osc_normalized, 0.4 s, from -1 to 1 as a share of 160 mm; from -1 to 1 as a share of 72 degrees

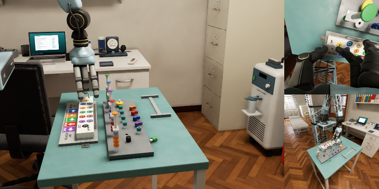R 474 -49 85, 0 0 -100, 5 -100 0, 23, tips 0 -23 176, 30 102 173, 0 22 178, -30 101 174. Camera 395 -1228 466, 25 91 -34, 96 -27 -1

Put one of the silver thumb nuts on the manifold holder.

[0.036, 0.003, -0.004, 0.000, 0.000, 0.000, 0.90, 0.000, 0.000, 0.000, 0.000, 0.000, 0.000, 0.000, 0.000, 0.000, 0.000, 0.000, 0.000]
